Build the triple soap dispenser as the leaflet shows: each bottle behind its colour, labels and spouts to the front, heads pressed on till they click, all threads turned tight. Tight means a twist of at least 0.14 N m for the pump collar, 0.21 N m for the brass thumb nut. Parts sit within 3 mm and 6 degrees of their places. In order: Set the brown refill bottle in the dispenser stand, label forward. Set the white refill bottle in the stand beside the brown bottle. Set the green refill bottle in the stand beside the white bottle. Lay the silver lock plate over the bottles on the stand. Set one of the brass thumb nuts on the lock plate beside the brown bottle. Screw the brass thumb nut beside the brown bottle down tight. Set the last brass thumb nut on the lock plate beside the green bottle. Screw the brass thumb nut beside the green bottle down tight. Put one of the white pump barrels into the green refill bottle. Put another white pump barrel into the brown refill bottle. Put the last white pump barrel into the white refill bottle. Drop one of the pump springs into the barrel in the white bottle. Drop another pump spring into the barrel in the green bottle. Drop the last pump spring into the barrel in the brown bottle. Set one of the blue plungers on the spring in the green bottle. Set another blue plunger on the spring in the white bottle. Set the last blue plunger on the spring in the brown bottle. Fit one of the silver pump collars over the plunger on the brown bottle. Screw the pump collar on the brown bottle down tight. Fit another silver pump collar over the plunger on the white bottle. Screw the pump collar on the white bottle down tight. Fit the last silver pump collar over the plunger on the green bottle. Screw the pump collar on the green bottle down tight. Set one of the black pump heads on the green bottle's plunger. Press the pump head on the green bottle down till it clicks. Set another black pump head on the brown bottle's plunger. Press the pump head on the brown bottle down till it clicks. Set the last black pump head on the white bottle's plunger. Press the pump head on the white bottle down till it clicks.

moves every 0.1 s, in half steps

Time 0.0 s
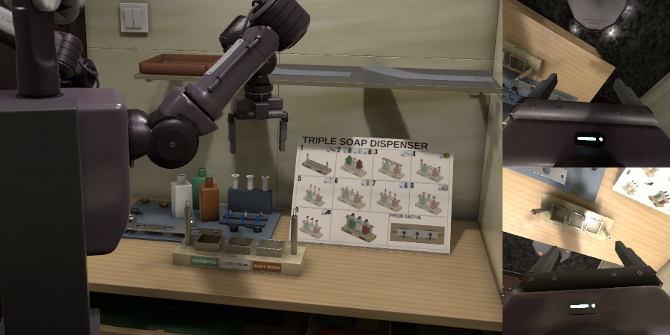C516 R504610661500600500597500522110e513527586 L406615634500600500402500478110e353513580

R499498496 L499498498
R499494496 L499496498
R499486498e499490504 L497488497e503490503
R497476499e500478506 L497476497e501478504
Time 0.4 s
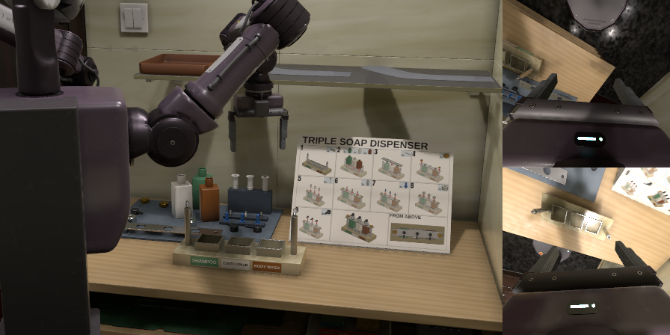C516 R504608661500600500597500522110e513526586 L406613634500600500402500478110e353512579

R497466497e500466506 L499466496e502468506
R499458496e498460505 L499458496e503462503
R499448496e495456504 L497450499e504458499
R499450496e495456504 L497450499e502460499
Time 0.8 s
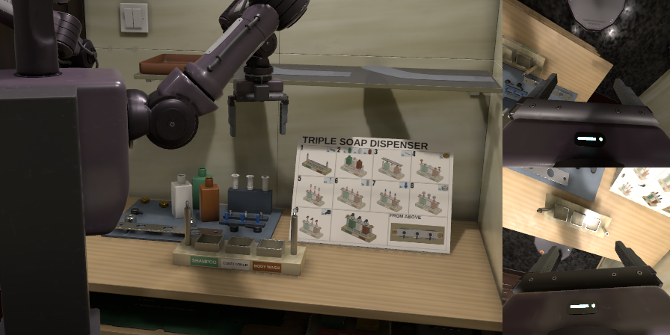C516 R504598661500600500597500522110e513517586 L406603634500600500402500478110e353503579

R499452496e497458503 L499454496e503460501
R497456499e498460505 L499458496e503462503
R497460499e500462506 L499462496e504462505
R499462496e500462506 L499462498e504462505
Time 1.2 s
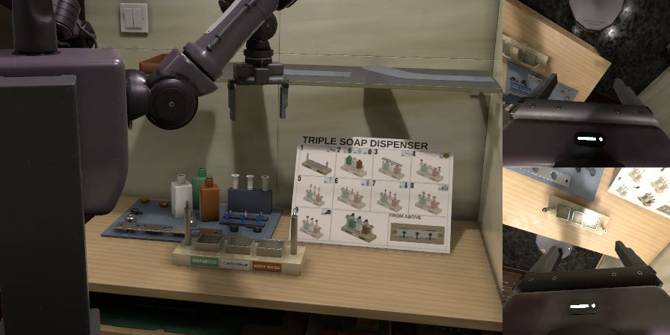C516 R504589661500600500597500522110e513508586 L406594634500600500402500478110e353494579

R499458496e499460504 L499458496e503462503
R499456496e498460505 L497456497e503462501
R497460497e498460505 L497460497e503462503
R497460497e498460507 L499462496e504462505
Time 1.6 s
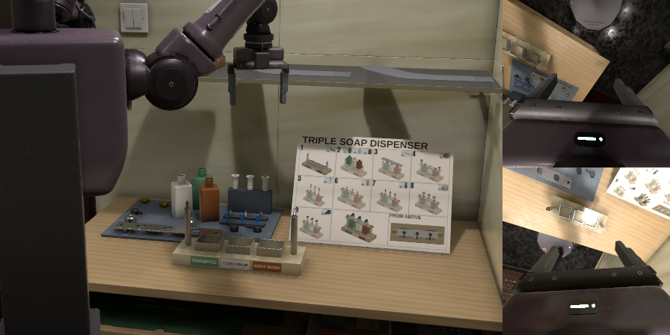C516 R504580661500600500597500522110e513499586 L406585634500600500402500478110e352485579

R499460496e500460506 L499462496e504462505
R499458498e499460504 L499458498e503462503
R499460496e499462504 L499460498e503462503
R499460496e499462504 L497460497e504462505
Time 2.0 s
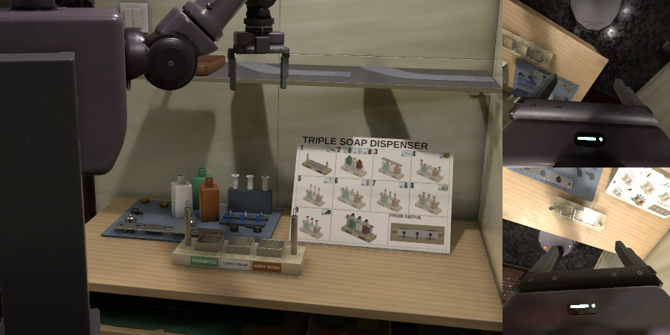C516 R504571661500600500597500522110e513490586 L406576634500600500402500478110e353476579

R499458496e498460505 L497458497e501462504
R497458497e498460507 L499460496e503462503
R497462497e500462506 L499466496e505464507
R499472496e503466508 L497472497e504466511
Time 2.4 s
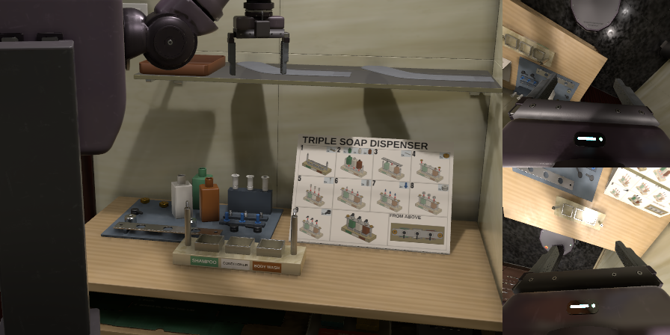C516 R504563661500600500597500522110e513481586 L406568634500600500402500478110e353467579

R499484496e503480508 L497482497e505480509
L499494498
hold
hold
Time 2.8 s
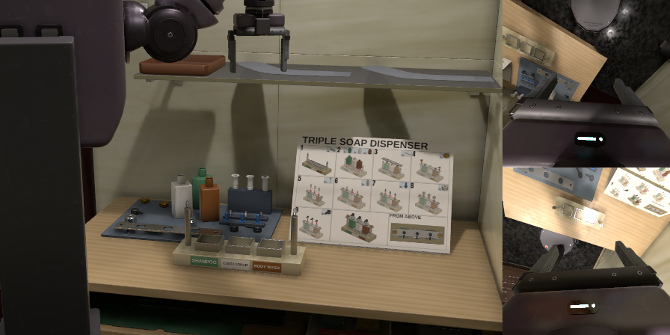C516 R504562661500600499597500522110e513478586 L406567634500600500402500478110e353465580

hold
hold
hold
B500500496
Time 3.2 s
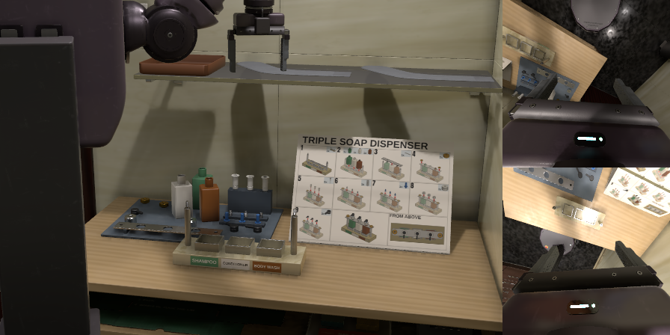C516 R504562661500600500597500522110e513478586 L406566634500600500402500478110e353465580

B500501489
B501501482
B501501477
B501501471
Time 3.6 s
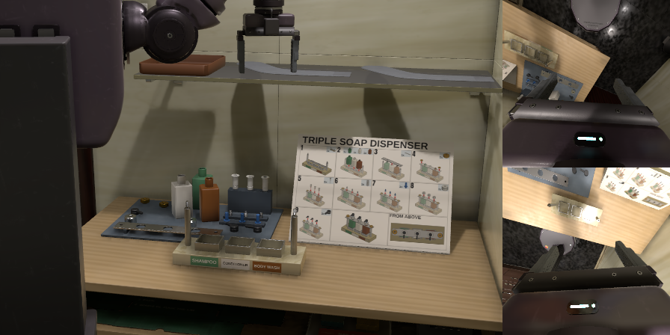C516 R511562655500600500599500516110e515478581 L411566634500600500401500484110e354465583

B502502465
B502503459
B502503453
B502503448
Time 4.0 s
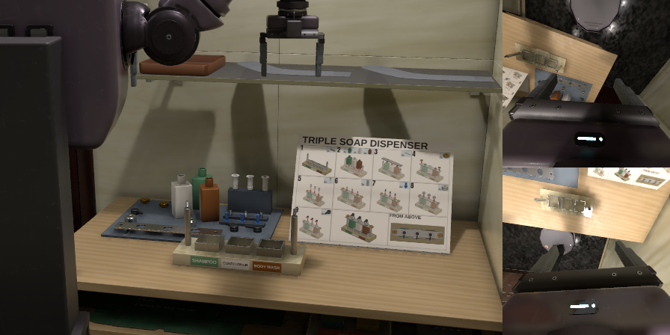C516 R524562642500600500600500503110e518478568 L423566634500600500400500497110e359465590

B503503444
B503503439
B503503435
B503504431
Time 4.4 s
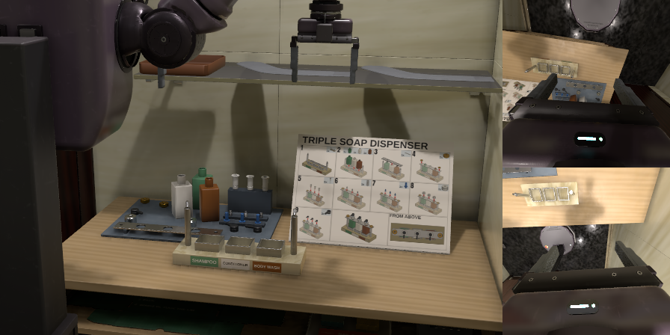C516 R541562619500600500599500483110e520478549 L439566631500600500401500517110e368465600

B503504428
B503504425
L495498498 B503504423
B504504420
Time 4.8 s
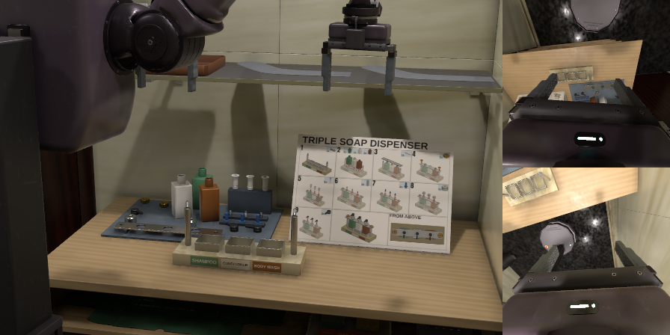C516 R553562587500600500592500461110e517478524 L457566623500600500408500540110e381465610

B504504419
B504505418
B503505418
B503504418
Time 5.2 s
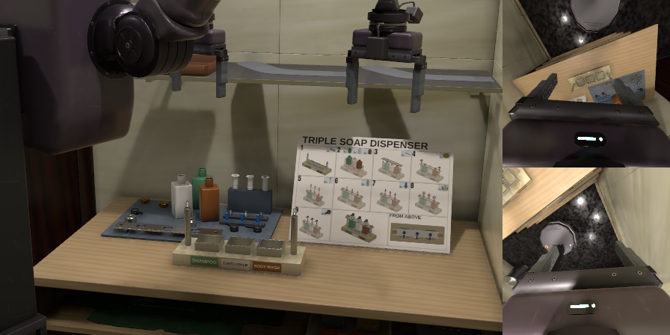C516 R558562551499600500579500439110e507478499 L475566610499600500421500562110e397465616

B504504418
B504505419
B503504422
B503504424
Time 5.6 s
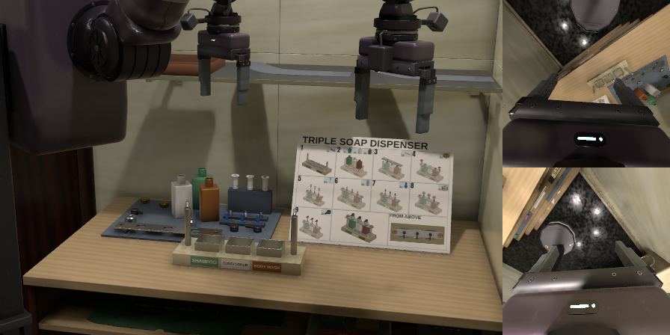C516 R554562515500600500561500421110e492478478 L488566593500600500439500579110e415465619

B504504426
B504504429
B503504433
B502504436
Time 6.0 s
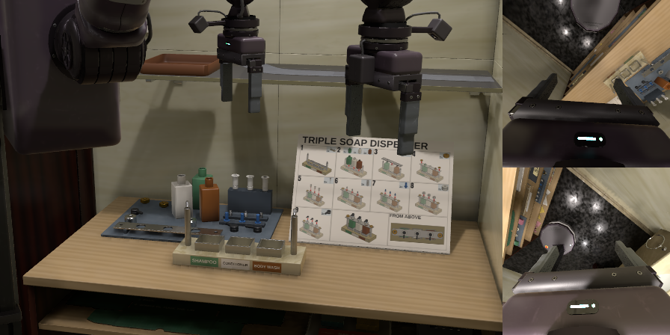C516 R544562486500600500542500409110e474478463 L496566576500600500458500591110e430465617

B502503440
B503502445
B503503451
B502503456
